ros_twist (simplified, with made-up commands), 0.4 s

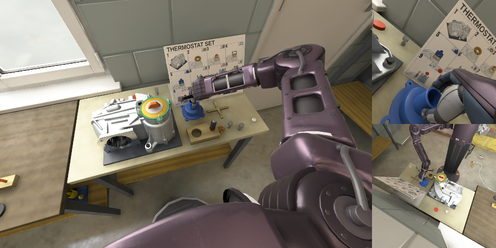R 553 -221 812, 0 0 -100, 97 -23 0, 31, tips 13 17 105, 20 62 105, 5 61 105, -8 35 48, -18 35 43. Base. Head -20 57. Camera 118 -27 1347, 52 -19 -84, -34 -94 0

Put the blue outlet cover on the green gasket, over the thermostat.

twist: {linear: {x: -0.014, y: 0.052, z: 0.227}, angular: {x: 0.00, y: -0.01, z: 0.40}}
gripper: {position: 0.017}
thumb: {thumb_x: 0.000, thumb_y: 0.000, thumb_z: 0.000}
index: {index_x: 0.000, index_y: 0.000, index_z: 0.000}
middle: {middle_x: 0.000, middle_y: 0.000, middle_z: 0.000}
ring: {ring_x: 0.000, ring_y: 0.000, ring_z: 0.000}
little: {little_x: 0.000, little_y: 0.000, little_z: 0.000}
cmd_vel: {linear: {x: 0.000, y: 0.000}, angular: {z: 0.000}}
head: {pan: 0.00, tilt: 0.00}
